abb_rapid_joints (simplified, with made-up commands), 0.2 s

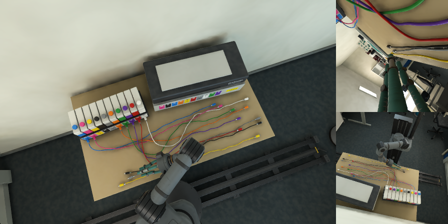R joints -29 85 75 116 -125 -65 100, 350 115 62, 0 90 -43, 0 -43 -90, 27. Torso joints 806. Base. Camera 316 -45 1303, 26 -8 -96, -32 -95 -1
MoveAbsJ [-29.2,85.4,74.9,116.4,-124.8,-64.8,99.9], v10, fine, tool0;
g_MoveTo 27.4;
Set_torso [805.8];
Set_base [0.0,0.0,0.0];

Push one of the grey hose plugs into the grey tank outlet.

MoveAbsJ [-29.2,80.9,77.8,112.7,-125.8,-65.5,100.8], v100, fine, tool0;
Set_base [0.0,0.1,0.0];
